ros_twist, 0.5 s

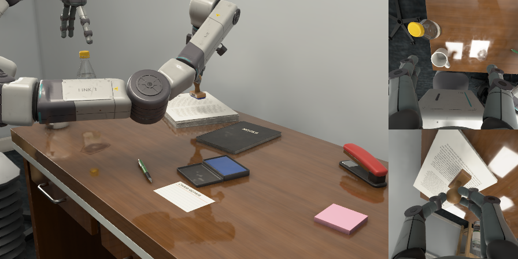R 802 -174 147, 15 34 -93, -86 -42 -30, 21, tips 0 -20 145, 12 17 146, -12 19 146. L 490 -4 283, 0 0 -100, 0 -100 0, 126, tips 0 75 145, 12 -74 147, -12 -74 147. Camera -117 -1343 495, 58 75 -33, 79 -61 -1

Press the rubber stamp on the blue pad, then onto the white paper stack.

right_twist: {linear: {x: 0.072, y: 0.133, z: -0.062}, angular: {x: 0.01, y: 0.01, z: -0.01}}
right_gripper: {position: 0.006}
right_thumb: {thumb_x: 0.000, thumb_y: 0.005, thumb_z: -0.001}
right_index: {index_x: 0.000, index_y: -0.005, index_z: -0.002}
right_middle: {middle_x: 0.000, middle_y: -0.005, middle_z: -0.003}
left_twist: {linear: {x: 0.000, y: 0.002, z: 0.000}, angular: {x: 0.00, y: 0.00, z: 0.00}}
left_gripper: {position: 0.126}
left_thumb: {thumb_x: 0.000, thumb_y: 0.000, thumb_z: 0.000}
left_index: {index_x: 0.000, index_y: 0.000, index_z: 0.000}
left_middle: {middle_x: 0.000, middle_y: 0.000, middle_z: 0.000}
